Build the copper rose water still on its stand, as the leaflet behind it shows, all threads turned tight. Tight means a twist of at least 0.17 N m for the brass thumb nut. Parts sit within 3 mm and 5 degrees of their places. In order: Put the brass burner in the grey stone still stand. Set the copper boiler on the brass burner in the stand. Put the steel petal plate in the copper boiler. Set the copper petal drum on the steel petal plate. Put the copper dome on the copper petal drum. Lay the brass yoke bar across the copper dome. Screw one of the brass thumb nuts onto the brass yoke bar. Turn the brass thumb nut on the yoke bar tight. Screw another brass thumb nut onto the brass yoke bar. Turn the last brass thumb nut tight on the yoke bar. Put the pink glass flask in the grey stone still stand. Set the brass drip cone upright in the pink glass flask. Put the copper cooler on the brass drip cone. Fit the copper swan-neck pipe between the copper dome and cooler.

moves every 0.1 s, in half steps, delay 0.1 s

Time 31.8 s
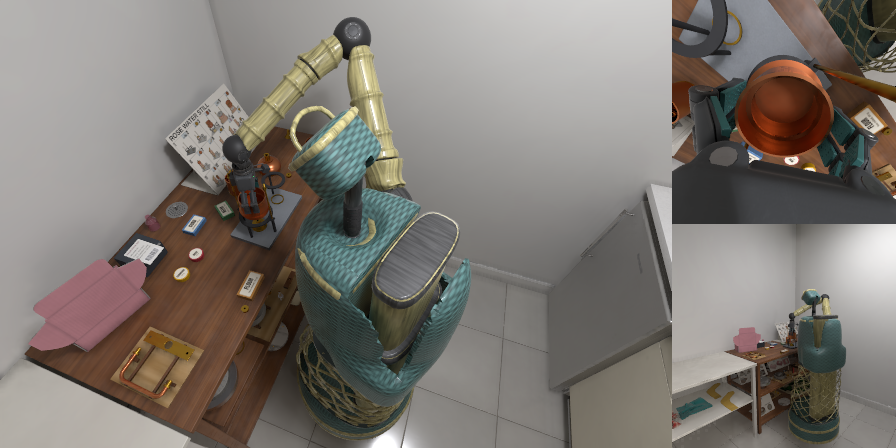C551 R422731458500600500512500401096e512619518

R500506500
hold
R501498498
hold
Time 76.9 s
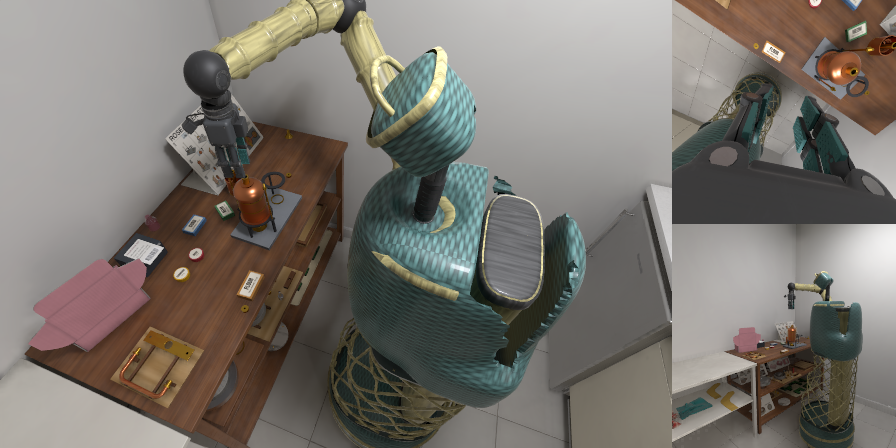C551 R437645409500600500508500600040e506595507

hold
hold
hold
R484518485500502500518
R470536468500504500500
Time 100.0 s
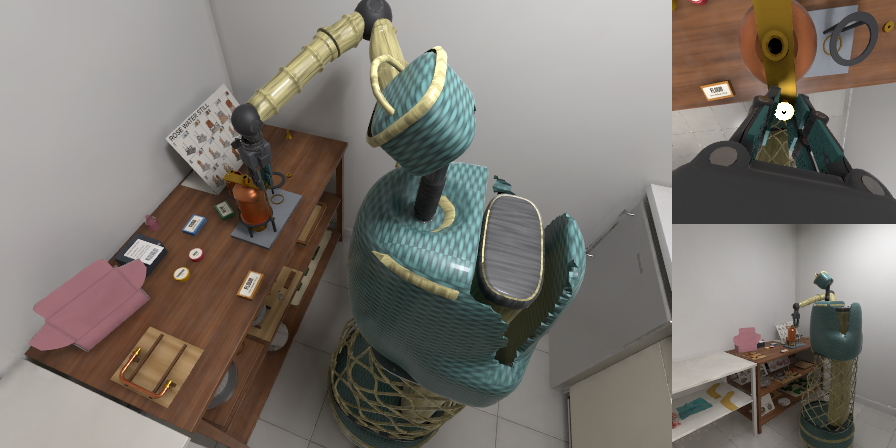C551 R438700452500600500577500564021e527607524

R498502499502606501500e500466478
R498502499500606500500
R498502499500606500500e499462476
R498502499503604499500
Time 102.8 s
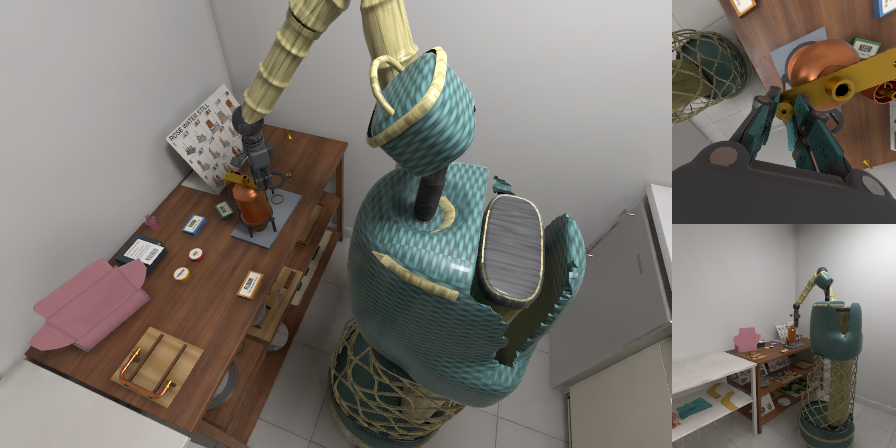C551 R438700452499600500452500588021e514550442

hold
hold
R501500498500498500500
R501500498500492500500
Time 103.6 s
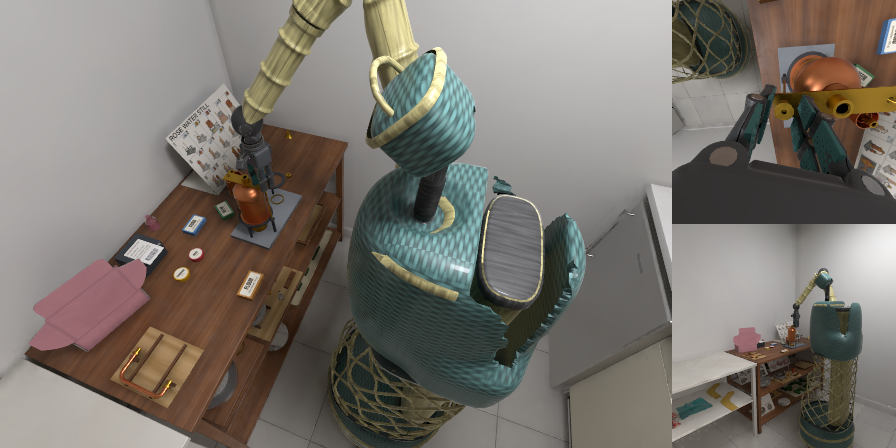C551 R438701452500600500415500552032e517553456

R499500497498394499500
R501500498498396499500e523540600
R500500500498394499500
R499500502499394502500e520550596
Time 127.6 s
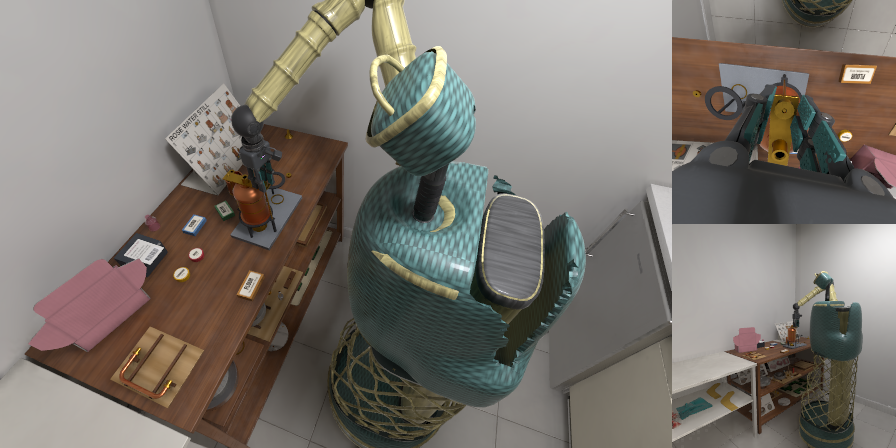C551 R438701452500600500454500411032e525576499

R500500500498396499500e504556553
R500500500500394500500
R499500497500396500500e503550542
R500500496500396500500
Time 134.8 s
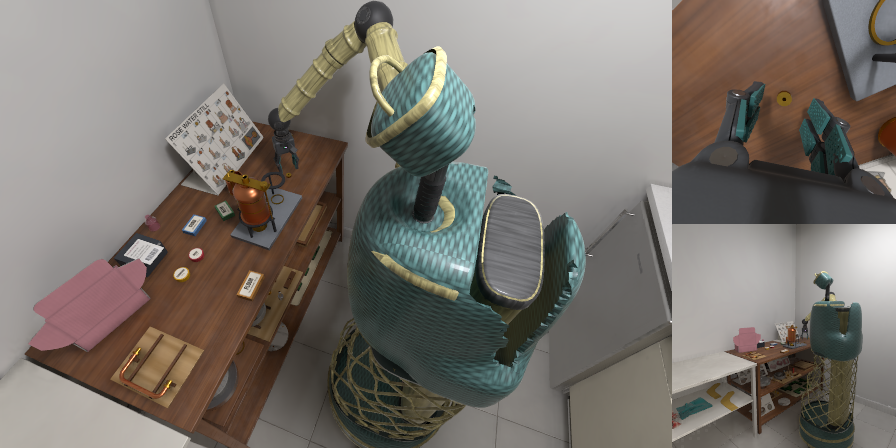C551 R445756532500600500407500462059e528612527

R499504497
hold
hold
hold
R498520499499500502485
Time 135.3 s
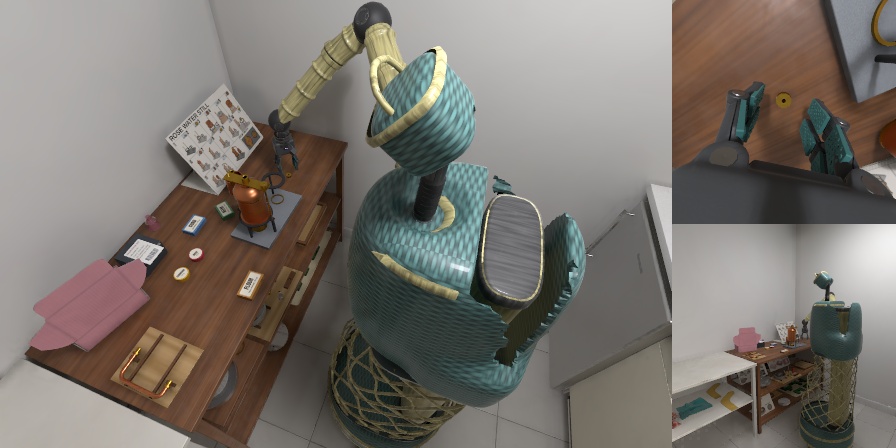C551 R445757532500600500408500462059e527612527

R497538501
R497542501
R497532501
R501522498e488516504
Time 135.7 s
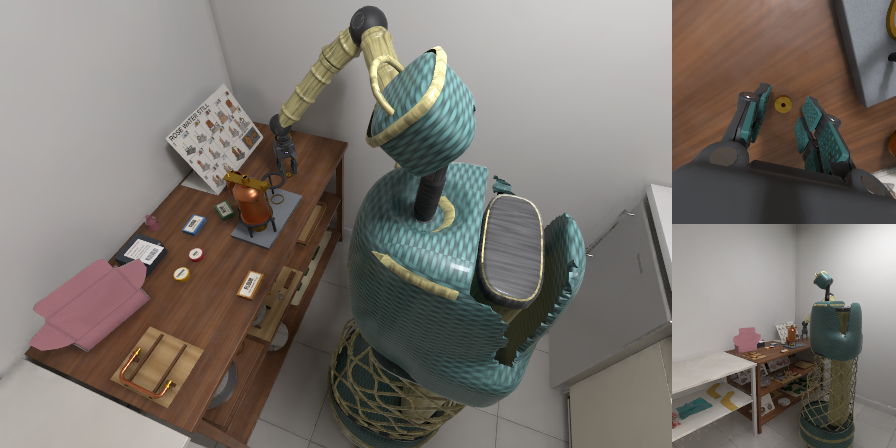C551 R444763533500600499408500462043e524615527

R501512498e495510502
R501508498e496506500
R500506500e497504501
Re497502501
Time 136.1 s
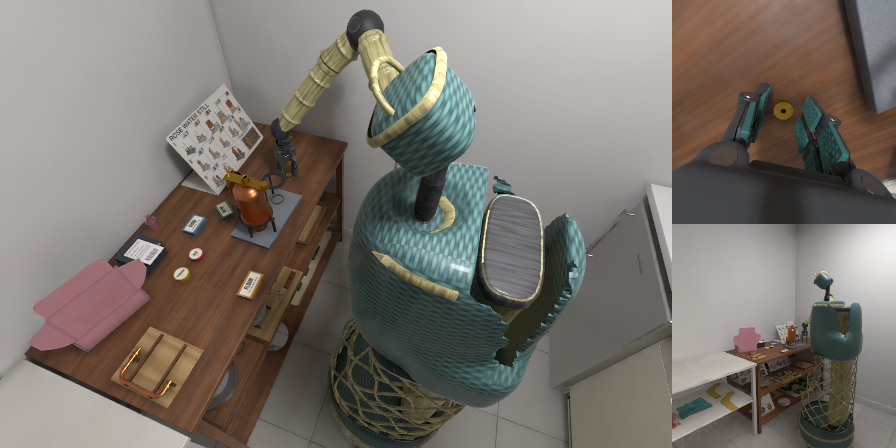C551 R444767532500600499408500462044e522618528

hold
hold
R499498497500500500460
R498498499500500500460
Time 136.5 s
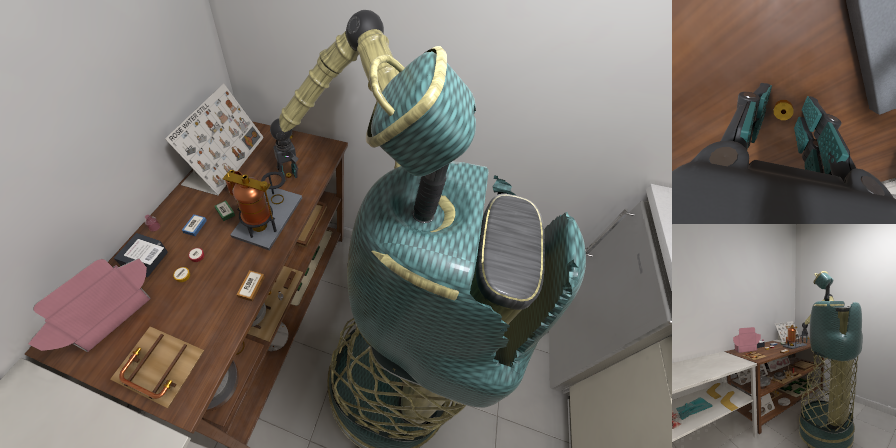C551 R444768533500600499408499462043e522618528

R500498500500500500461
hold
hold
hold
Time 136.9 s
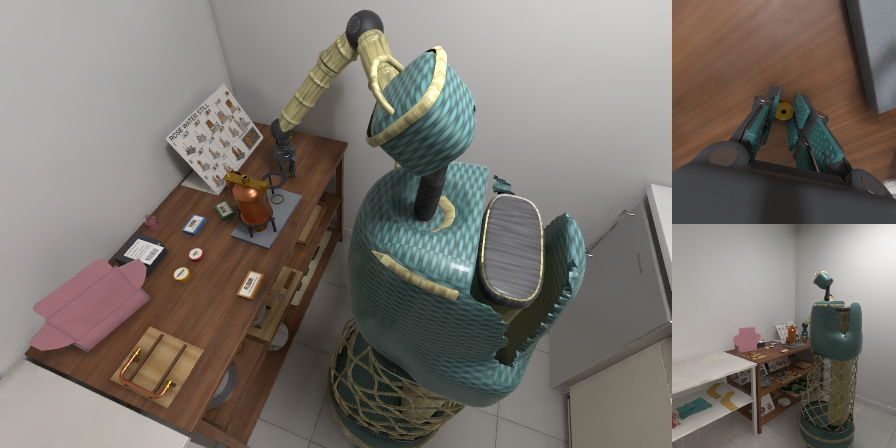C551 R444767533500600499408499462021e522618528

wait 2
R499472497502494501500e516486498
R499442497502488501500e531476497
R497412490501484498500e543462494
R492398482499478497500e544460492
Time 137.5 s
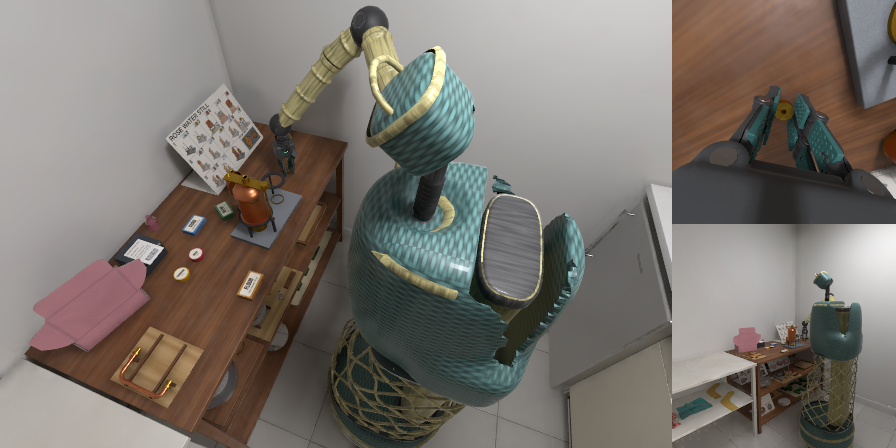C551 R444759532499600500410499457021e526615528

R482396469500474500500e538456487
R478402459500470500500e526460484
R471408448499466497500e512464481
R464414438499464497500e499468480
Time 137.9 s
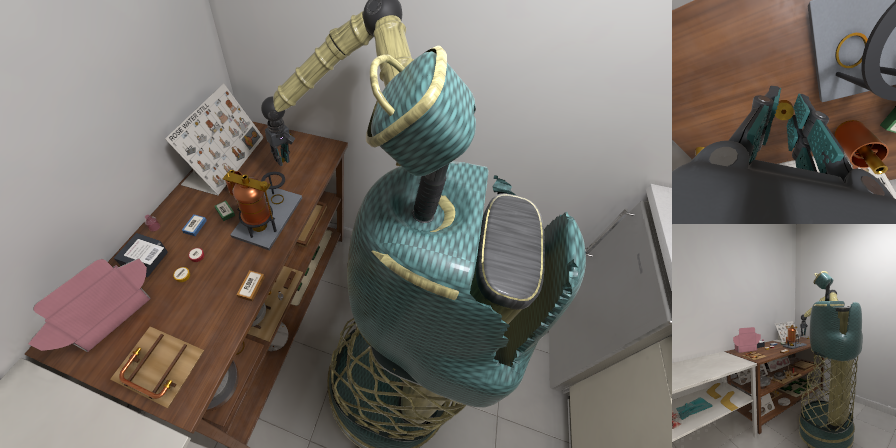C551 R439735524499600500423499437021e535604524

R460426428501464498500e487472480
R458434423500464500500
R456438422498464499500
R455436419498464499500e474478479
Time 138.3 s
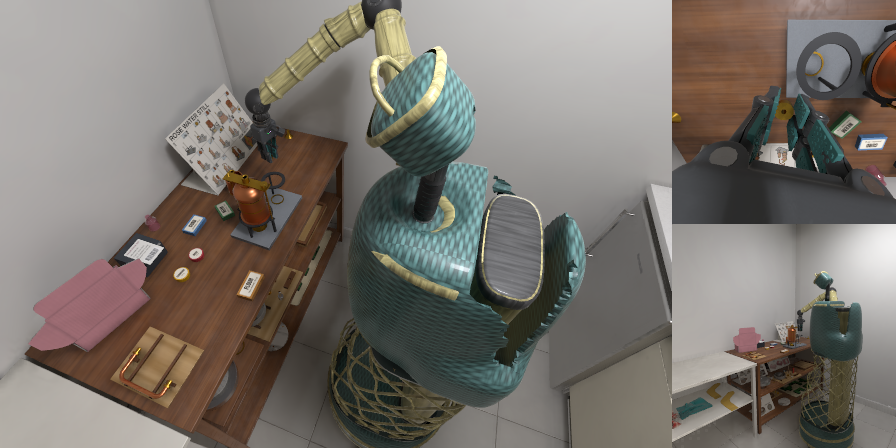C551 R430720508500600500443500418021e531597519

R455436419500462500500e474480479
R457438420499462502500e473480476
R456438422498464499500e469480475
R456438422498464499500e467482474
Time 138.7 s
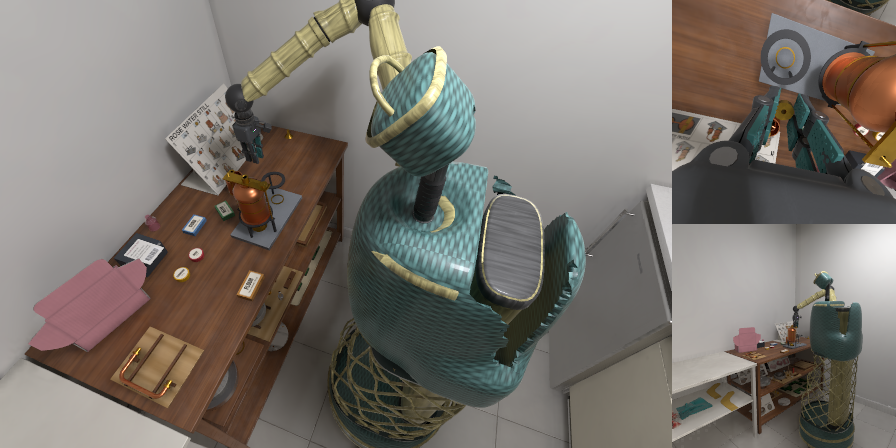C551 R422708493500600500464500407021e526594515

R454438421498464499500e467482474
R456436422499462502500e466482471
R458438423499464502500e466484471
R461446426500466500500e464488473
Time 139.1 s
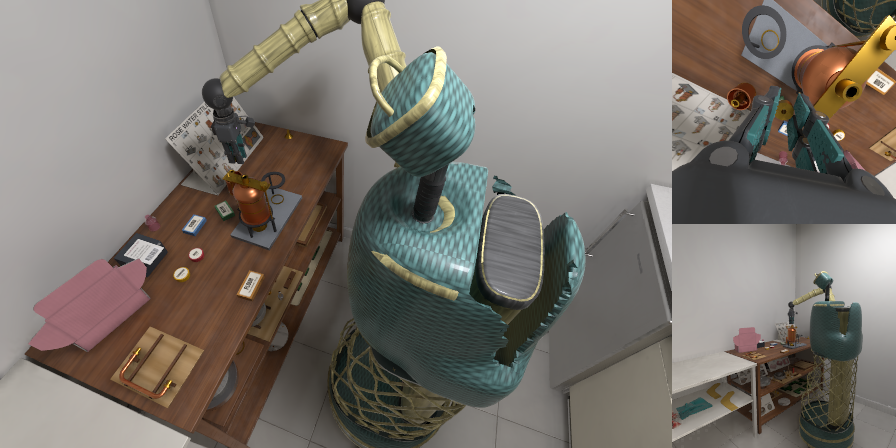C551 R411693474500600500495500400021e517588507

R468470444498472499500
R478498463498478499500
R490514483497486501500
R496514494499494502500
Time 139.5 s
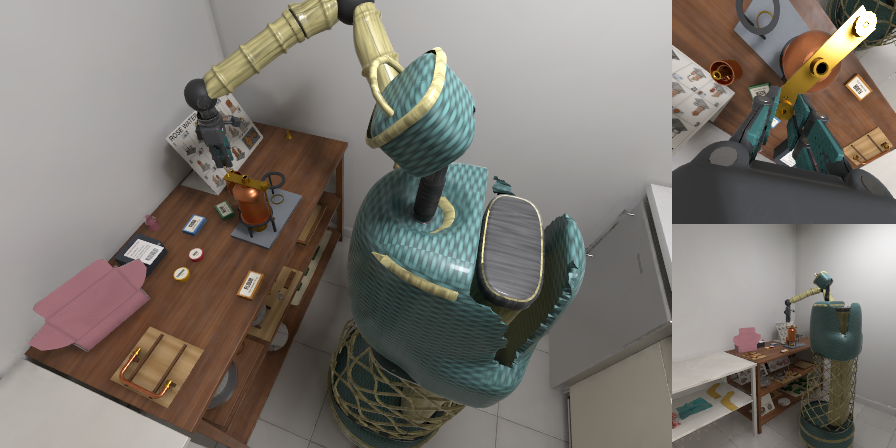C551 R406690465500600500511500401021e511588504

R501510498500498500500
R501506498
hold
hold
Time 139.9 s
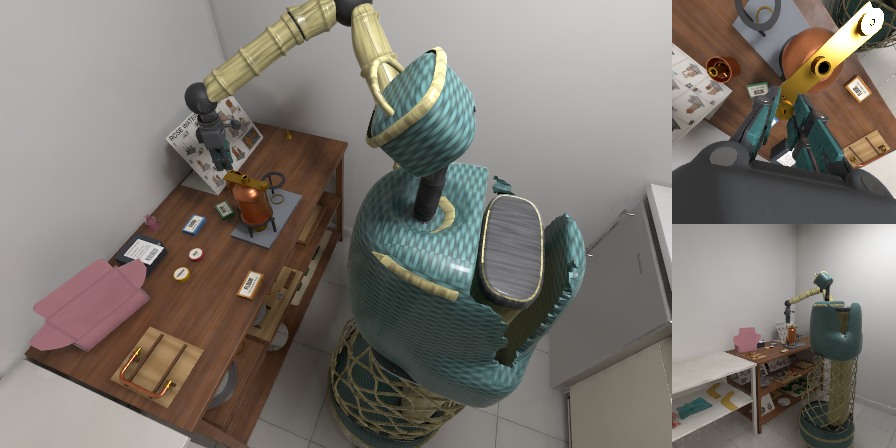C551 R406692465500600500513500401021e510589504

hold
R501500498
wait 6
R500512500
R498524499
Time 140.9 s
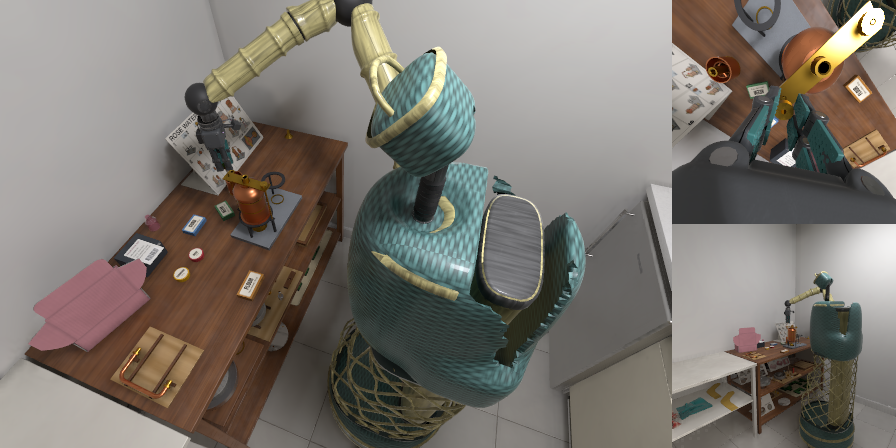C551 R406692465500600500513500401021e510589504

R498526499
R499520497
R501514498
R501512498
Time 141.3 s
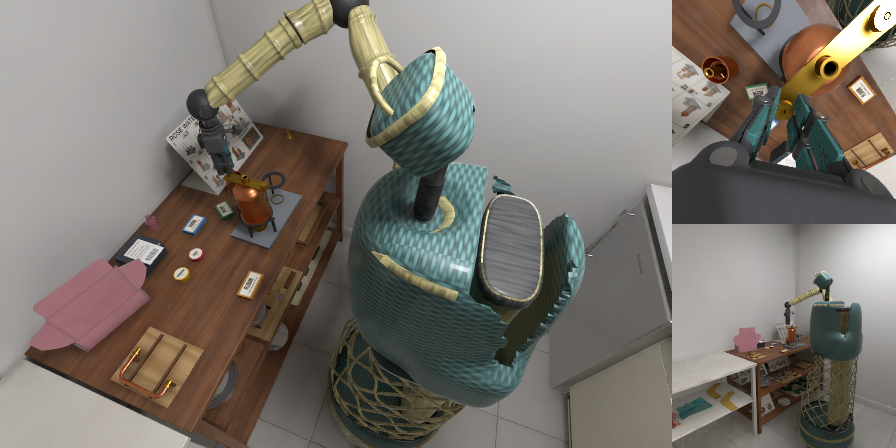C551 R405697465500600500513500401021e507590504

R500510500e497508507
R500510500
hold
hold
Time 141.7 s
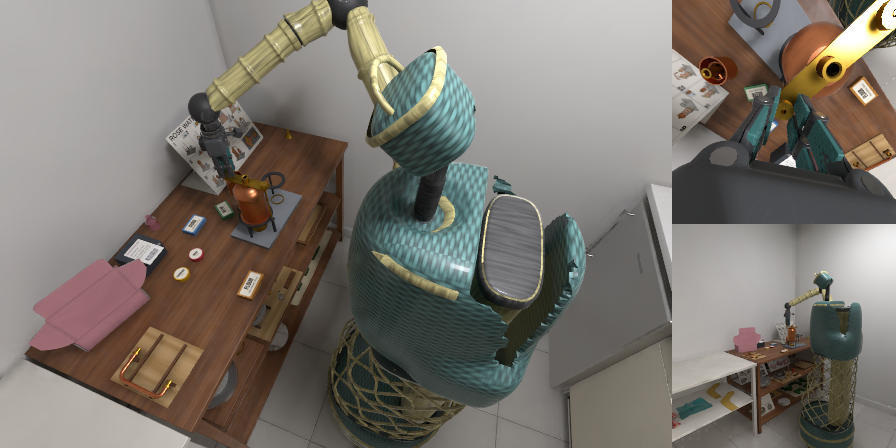C551 R406700465500600500513500401021e507591505

hold
hold
R500504500
R501508498500506500500
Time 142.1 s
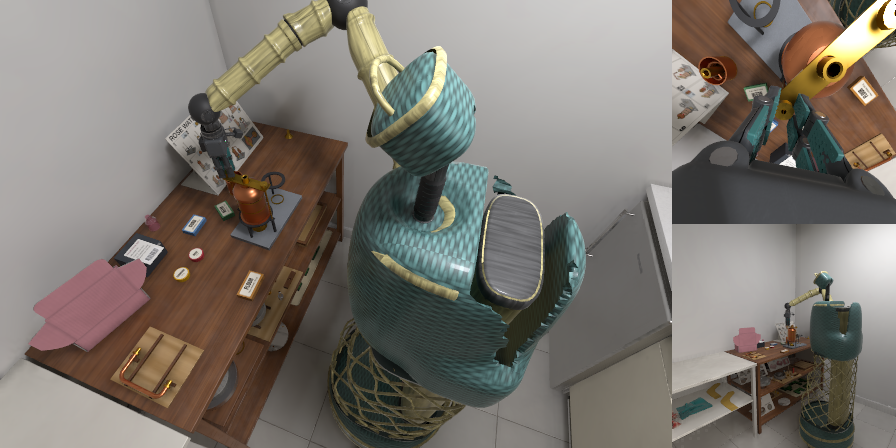C551 R405700465500600500513500401021e507591505

R499506497500540500500
R498504499500578500500e494470467
R498504499502596501500
R500504500502598501500e490458451
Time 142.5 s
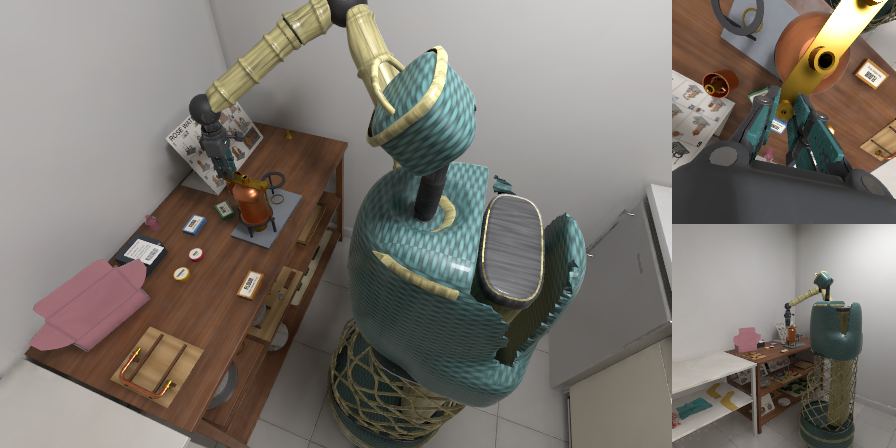C551 R406700465500600499484500401021e506588501

R500504500501600498500
R500504500501600498500e485456440
R500504500503600499500
R500504500503598499500e483458431
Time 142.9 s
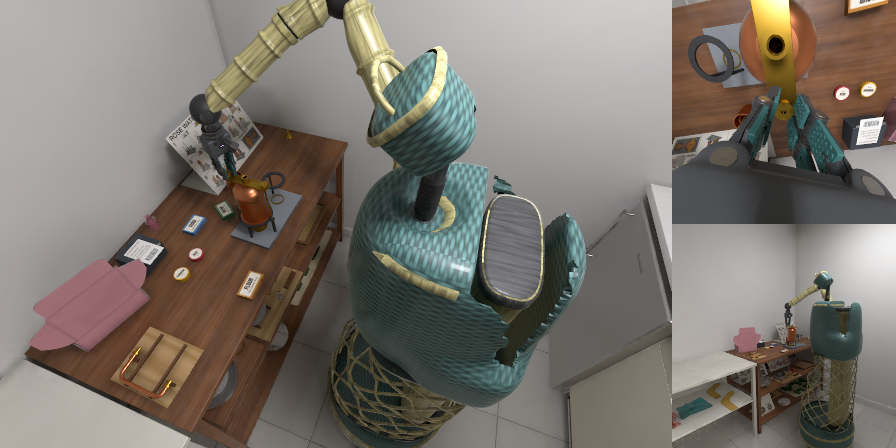C551 R406700465500600499422499438021e504579490

R500504500503598499500
R500504500503598499500e478462425
R500504500503600499500
R500504500501600498500
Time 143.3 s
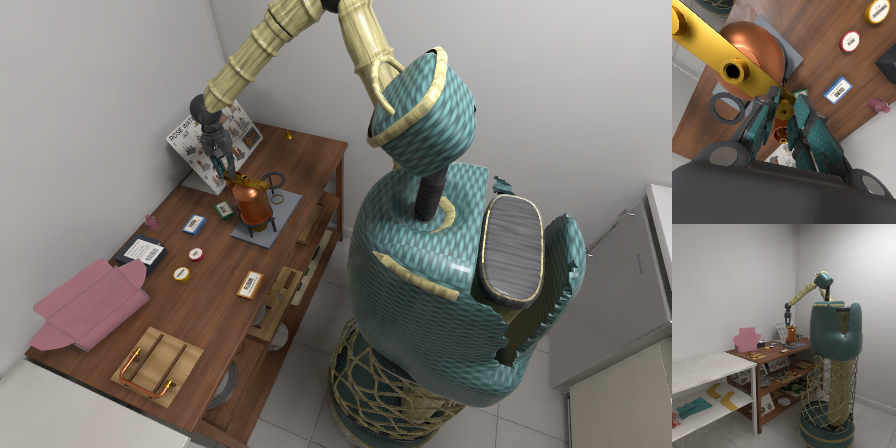C551 R406700465499600500401499515021e500568471

R500504500501600498500e473474416
R500504500501598498500
R500504500501598498500e471484415
R500504500501592496500e473488422
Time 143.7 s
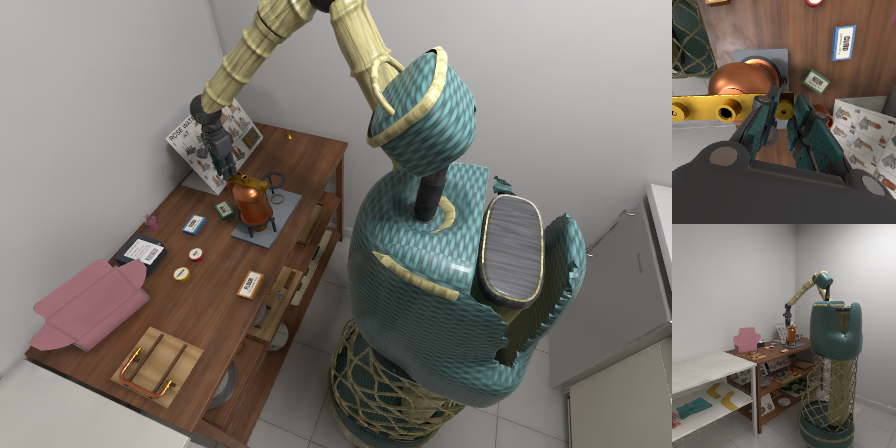C551 R405700465499600499438500578021e495563454

R500504500503558499500
R500504500503522499500
hold
hold
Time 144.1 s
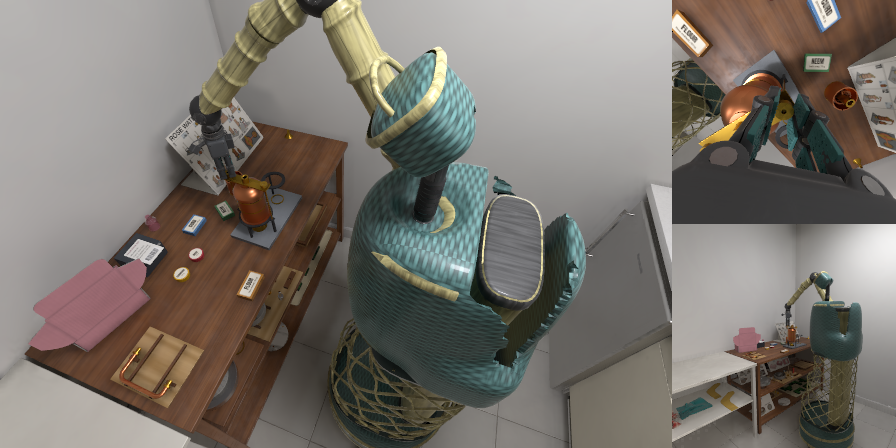C551 R405700465500600500469500595021e493562447

R500504500500498500511
hold
hold
hold
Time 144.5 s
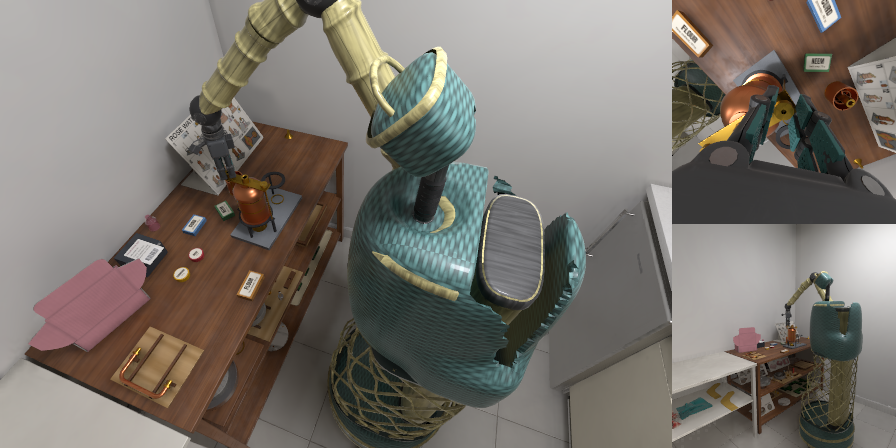C551 R405701465499600500468500595033e493562448

R501500498500494500500
R501500498500456500500
R500500500500416500500e521512571
R501500503500396500500
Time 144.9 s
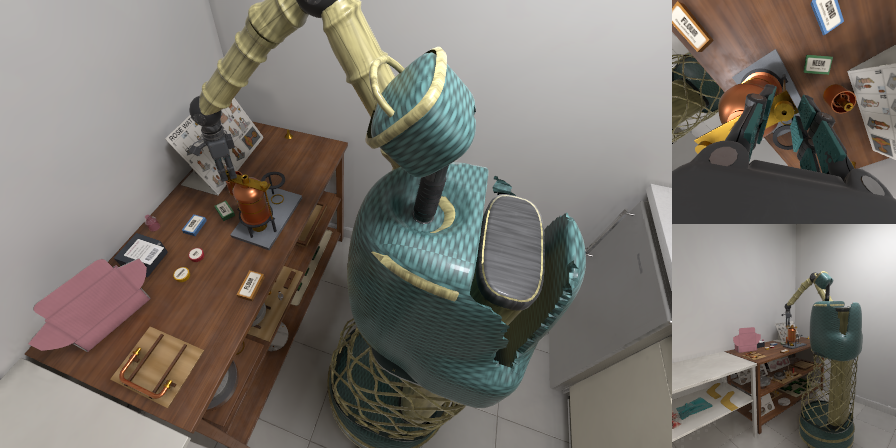C551 R405701465500600500448500585032e495563455

R501500503500394500500e524526590
R501498498500394500500
R499498497500394500500e523536589
R501500498498394499500
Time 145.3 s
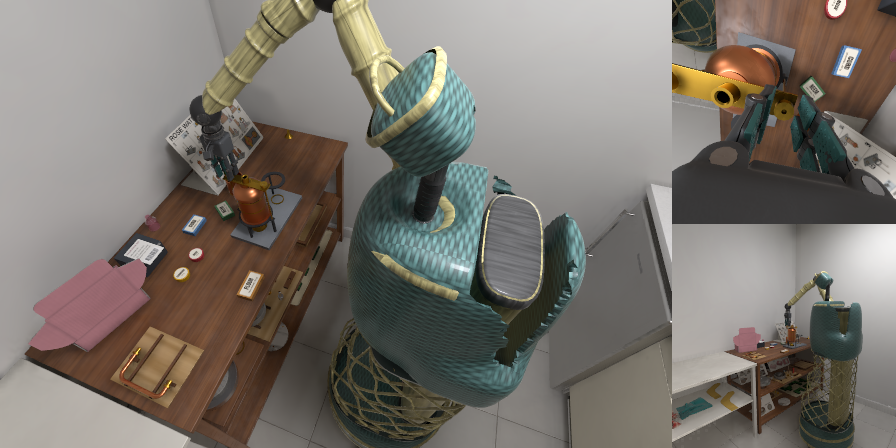C551 R406701465500600500403500522032e500569473

R500502500498394499500
R500500500500394500500e517546576
R499500497500394500500
R500500500498394499500e513550570
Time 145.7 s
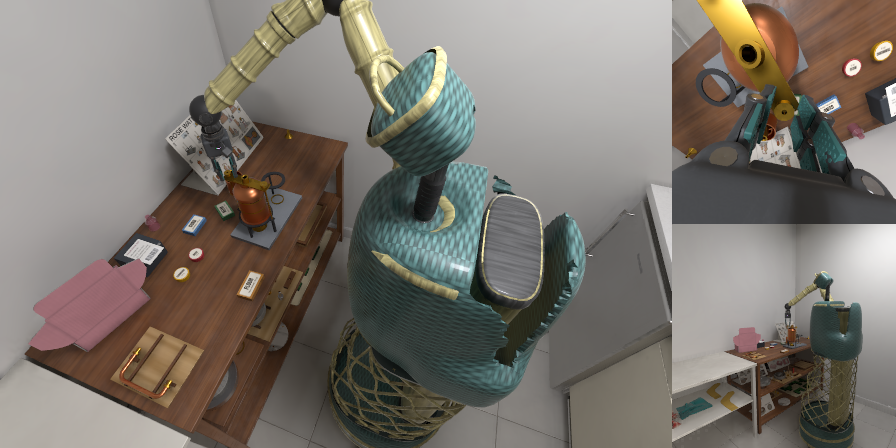C551 R406701465500600500411500454032e503576486

R500500500498394499500
R498500499498394499500e511550558
R499500497499394502500
R501500498499394502500e509548549
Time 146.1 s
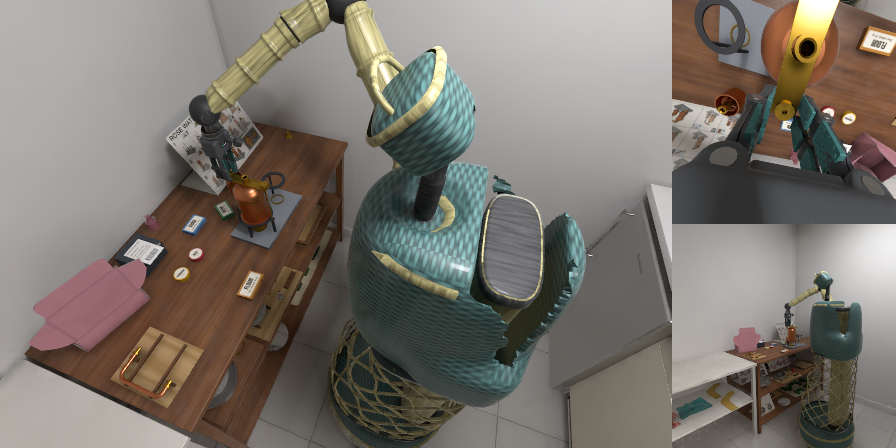C551 R405701465500600500480500402032e506589502

R501500498500394500500
R500502500500394500500e503546540
R498500499500394500500
R500500500500394500500e504544534
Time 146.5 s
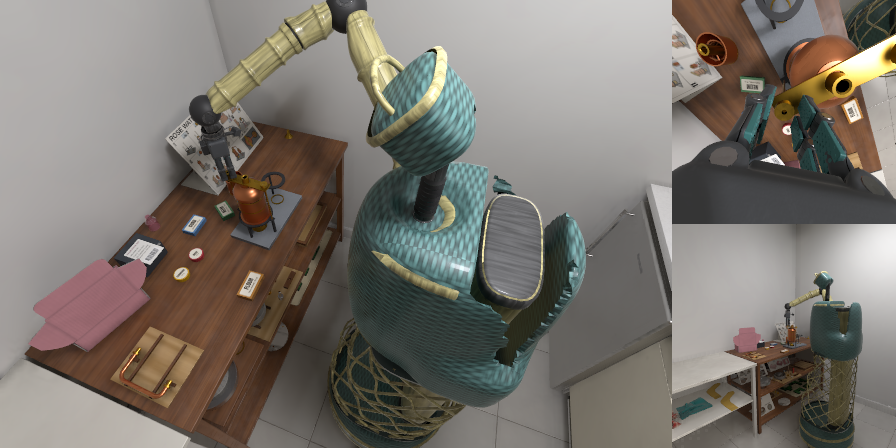C551 R405701465500600500557500418032e507599511

R501500498498396499500
R501500498498394499500e502542527
R500500500500394500500
R501500498500394500500e502536522
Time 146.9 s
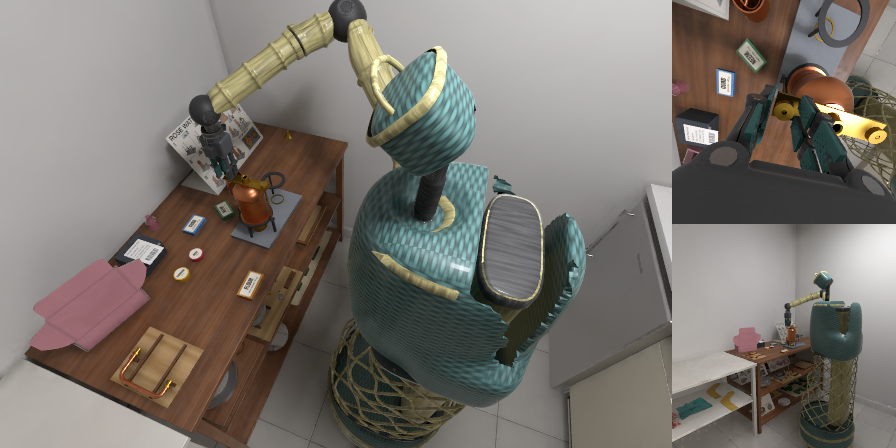C551 R405701465500600500596500473032e508605515

R499498497500394500500
R501500498500394500500e501534520
R501500498500394500500
R500502500498392499500
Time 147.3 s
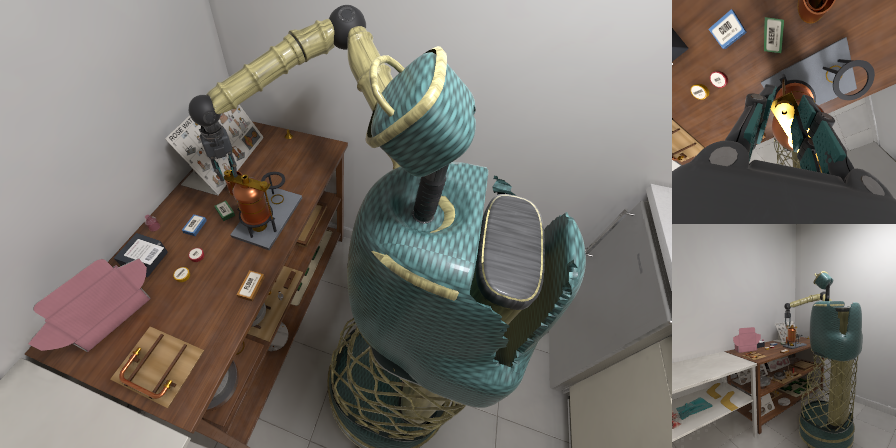C551 R405701465500600501587500550032e508612520

R500500500498392499500e500532515
R501500498500394500500
R501500498500402500500e499526513
R500500500500438500500
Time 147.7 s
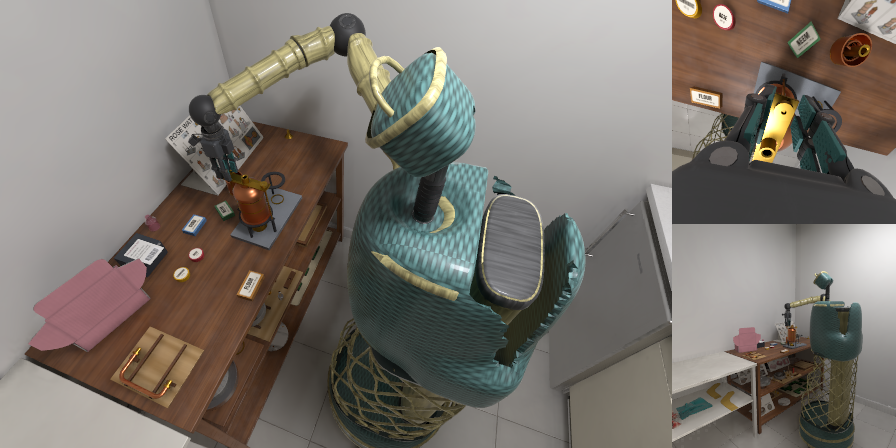C551 R406701465500600500525500597032e508618523

R498500499
hold
R501498498500500500468
R501498498
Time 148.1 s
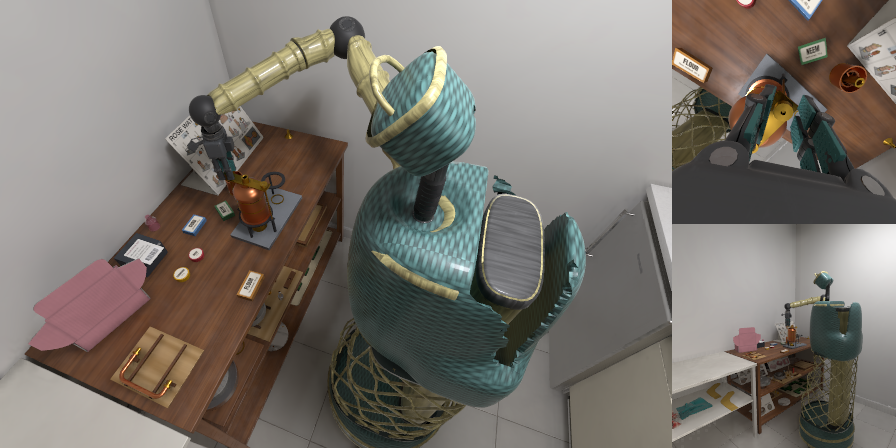C551 R405701465500600500497500600032e508621524

hold
hold
R498500499500508500500
R498500499500544500500
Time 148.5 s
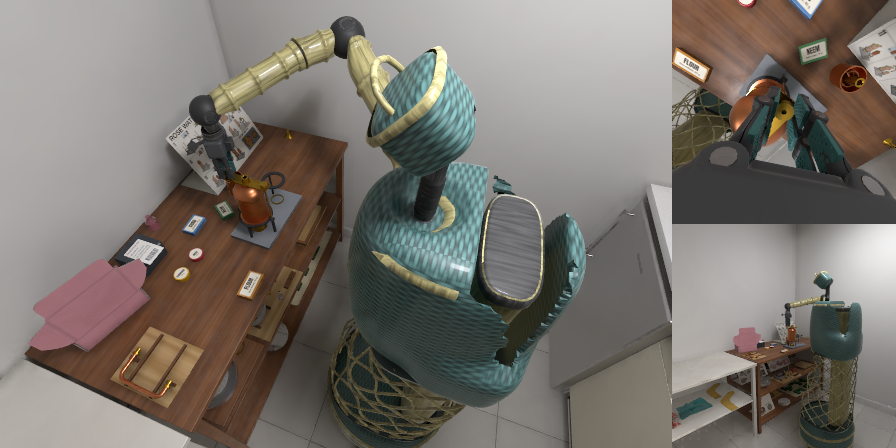C551 R406701465500600500498500600021e508620524

R500500500500582500500e501482492
R500500500500600500500
R500500500500606500500e501476487
R498500499502606501500
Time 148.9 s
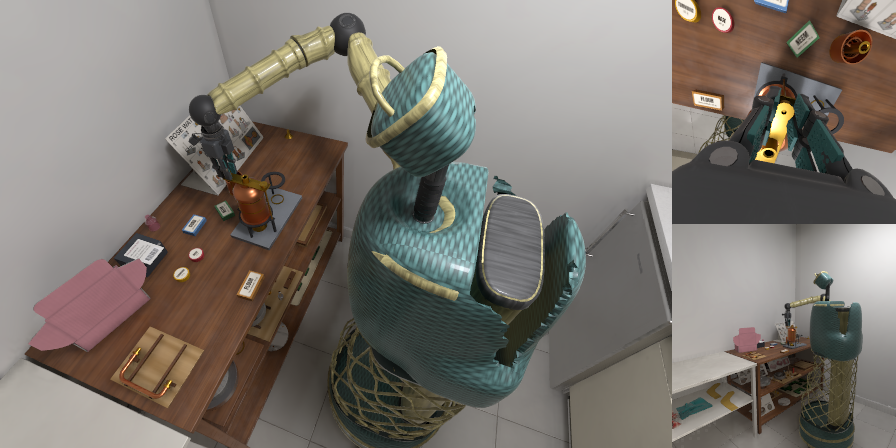C551 R406701465500600500546500589021e508617522

R498500499502604501500e500472485
R498500499500604500500
R500500500500606500500e499470482
R500500500503604499500
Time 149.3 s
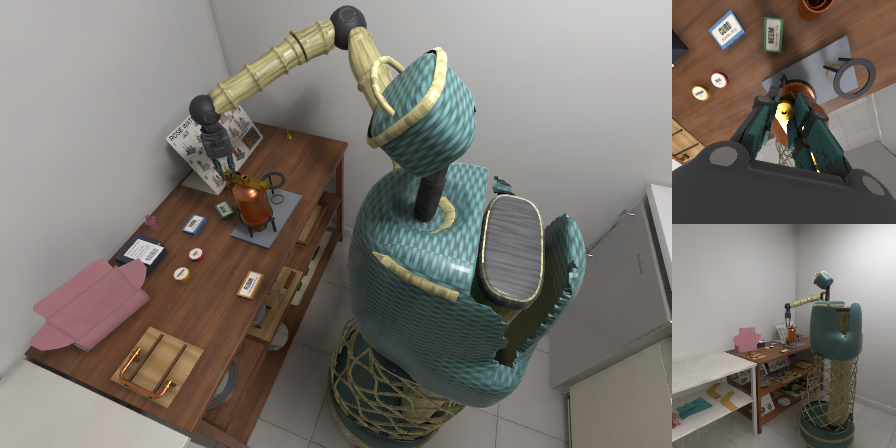C551 R406701465500600499598500520021e508609518

R500500500503604499500e496466479
R498500499502606501500
R498500499501606498500e496462473
R500502500501604498500
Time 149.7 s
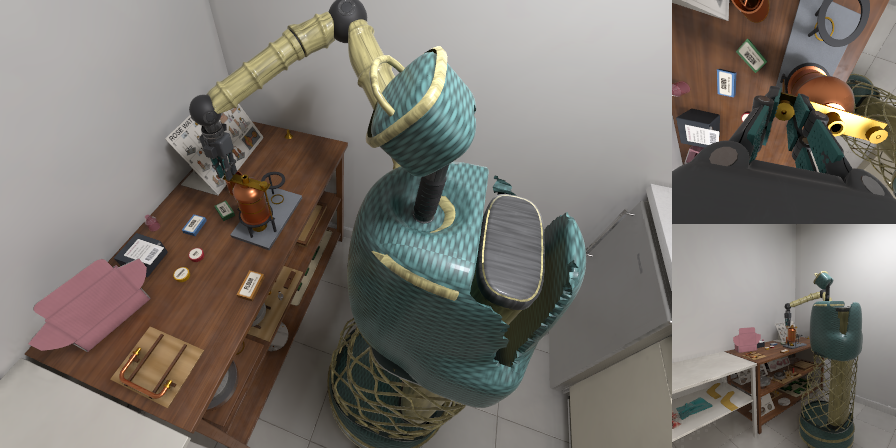C551 R406701465500600499583500445021e507601513

R500502500503604499500e496460468
R500502500503604499500
R500502500501604498500e493458463
R500502500501604498500e492458460
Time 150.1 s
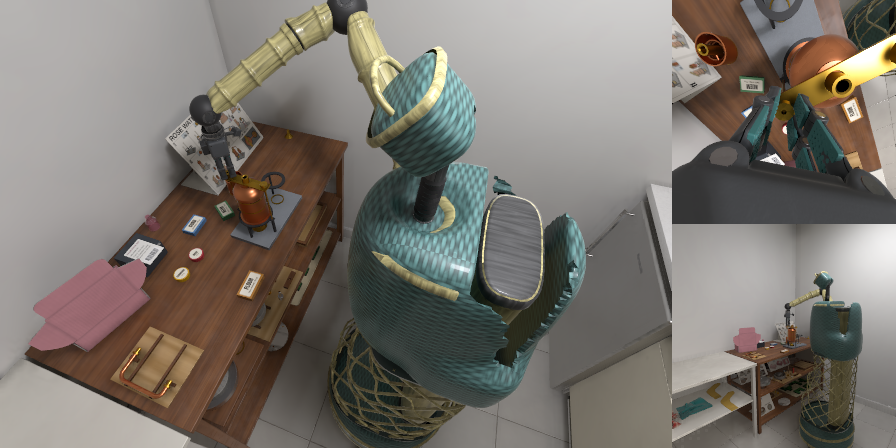C551 R406701465500600499530500404021e507595508

R500502500503604499500
R500502500503604499500e489454448
R500502500501606498500
R500502500501606498500e485454440
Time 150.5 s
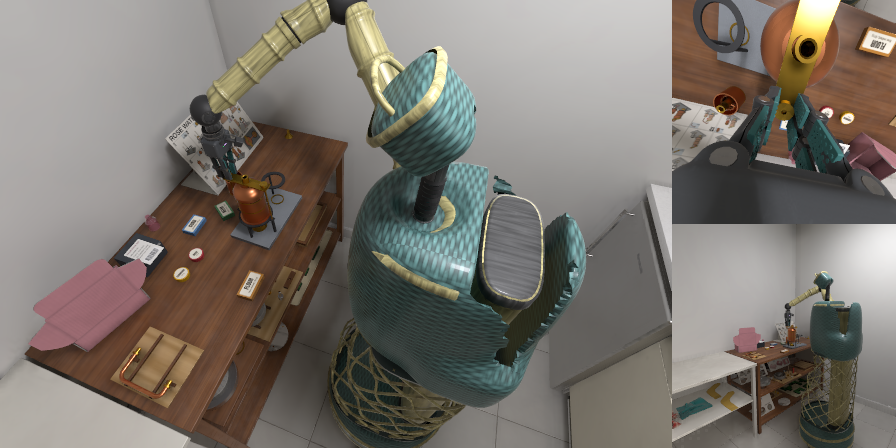C551 R406701465499600499445499416021e505583495

R500502500503606499500
R500502500503604499500e483454431
R500502500501604498500
R500502500501604498500e478460420
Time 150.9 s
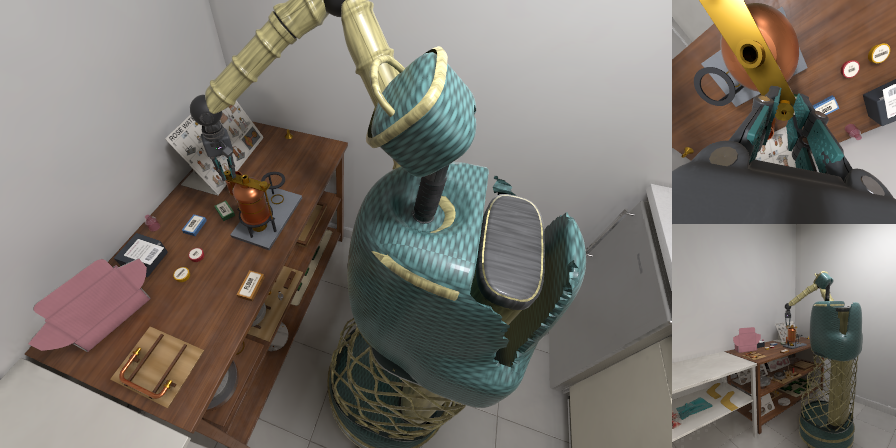C551 R406701465499600499404499471021e503575485

R500502500503604497500e476462415
R500502500503604497500
R500502500501604498500e472468409
R500502500501604498500e471474411
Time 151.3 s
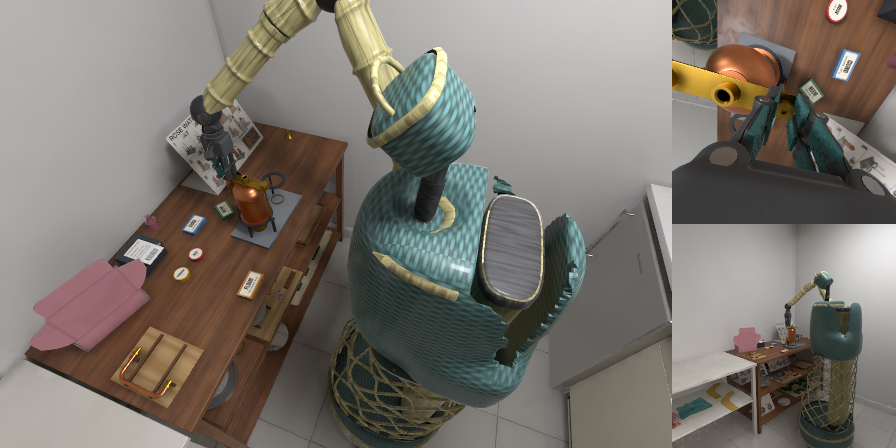C551 R405701465499600499417500555021e497565463

R500502500503598497500e473482416
R500502500503562499500
hold
hold
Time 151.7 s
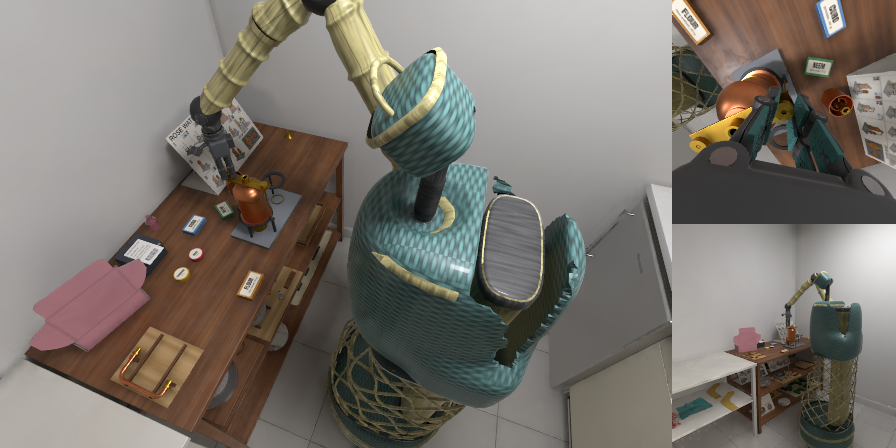C551 R405701465499600500460500592021e494563452

hold
R500502500501500498511
hold
hold
